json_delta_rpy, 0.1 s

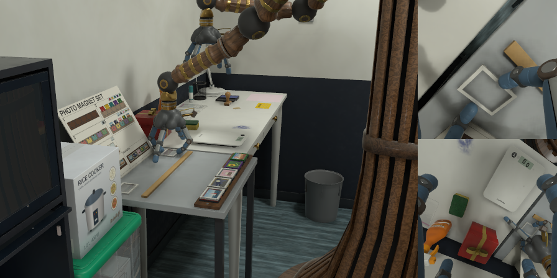R 745 -177 302, 0 0 -100, 0 100 0, 195, tips 0 -110 179, 109 0 179, 0 109 179, -109 0 179. L 734 115 8, 0 0 -100, -97 -25 0, 53, tips 0 36 166, 146 0 157, 0 -36 167, -146 0 157. Base. Camera -343 1548 631, 50 -81 -30, -85 -53 0

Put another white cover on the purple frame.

{}
